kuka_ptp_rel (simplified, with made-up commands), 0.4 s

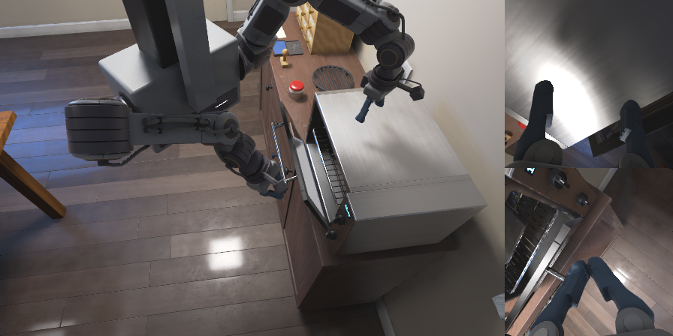R joints 136 11 60 121 38 1 8, 369 12 1063, 41 35 -84, 27 -93 -25, 0. L joints 156 -3 -33 103 -28 -55 -7, 377 344 1122, 0 0 -100, 0 -100 0, 72. Torso joints 601. Base. Camera 606 -291 1712, -42 38 -82, 68 74 0

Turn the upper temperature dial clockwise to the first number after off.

R: PTP_REL {A1 -11.74, A2 3.15, A3 -7.58, A4 2.53, A5 -16.65, A6 24.90, A7 -20.01}
